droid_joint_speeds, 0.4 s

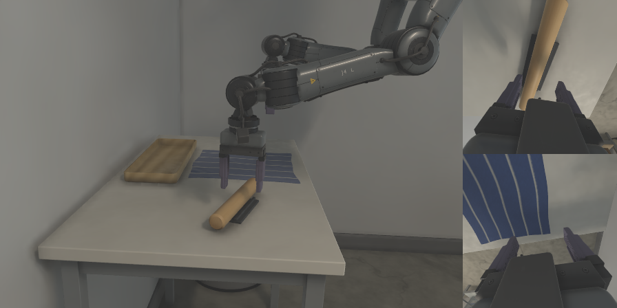R joints 5 -1 -10 97 1 -101 10, 453 -174 169, 0 0 -100, 0 -100 0, 94. L joints 20 8 8 59 -23 -80 -88, 529 339 71, 0 1 -100, -98 18 0, 70. Torso joints 631. Base. Camera 511 1187 374, 5 -96 -26, -100 -6 3

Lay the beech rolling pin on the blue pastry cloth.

[-0.02, 0.00, -0.01, 0.02, 0.00, 0.01, 0.01, 0.00, 0.14, 0.01, -0.11, -0.23, -0.04, 0.08, -0.11, 0.26, 0.000, 0.000, 0.000, 0.000]
